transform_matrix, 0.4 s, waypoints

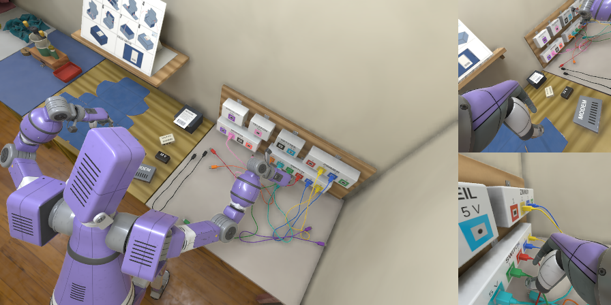R 571 -602 126, 52 -24 -82, -34 -94 7, 16, tips 15 25 124, 15 69 126, 6 43 73, -10 41 66. L 459 219 263, 0 -1 -100, -82 57 0, 15, tips 15 -25 124, 15 -68 125, 6 -43 75, -10 -40 67. Base. Camera -61 -382 1251, 51 5 -86, 27 -96 10
right matrix: 0.787 -0.337 0.516 0.571 -0.241 -0.939 -0.245 -0.602 0.567 0.068 -0.821 0.126; gripper: 0.016; thumb: 0.015 0.025 0.124; index: 0.015 0.069 0.126; middle: 0.006 0.043 0.073; ring: -0.010 0.041 0.066
left matrix: -0.573 -0.819 0.000 0.459 -0.819 0.573 -0.008 0.219 0.006 -0.005 -1.000 0.263; gripper: 0.015; thumb: 0.015 -0.025 0.124; index: 0.015 -0.068 0.125; middle: 0.006 -0.043 0.075; ring: -0.010 -0.040 0.067
base: 0.000 0.000 0.000

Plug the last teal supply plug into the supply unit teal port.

right matrix: 0.736 -0.384 0.557 0.506 -0.300 -0.923 -0.239 -0.618 0.606 0.009 -0.795 0.099; gripper: 0.017; thumb: 0.014 0.024 0.124; index: 0.015 0.069 0.125; middle: 0.006 0.043 0.074; ring: -0.010 0.041 0.065
left matrix: -0.573 -0.820 0.001 0.459 -0.819 0.573 -0.007 0.219 0.005 -0.005 -1.000 0.263; gripper: 0.016; thumb: 0.015 -0.025 0.125; index: 0.016 -0.068 0.126; middle: 0.006 -0.043 0.074
